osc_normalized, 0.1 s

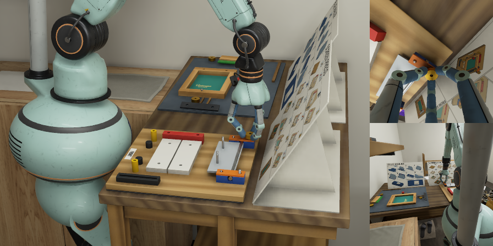R 287 -358 61, 0 0 -100, 80 -59 0, 19, tips 0 -17 146, 16 8 146, -15 9 146. Base. Camera -561 -1524 766, 44 79 -42, 86 -50 -3

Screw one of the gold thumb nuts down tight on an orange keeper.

[0.000, 0.000, 0.000, 0.000, 0.001, -0.345, 0.94, 0.000, 0.000, 0.000, 0.000, 0.000, 0.000, 0.000, 0.000, 0.000, 0.000, 0.000, 0.000]
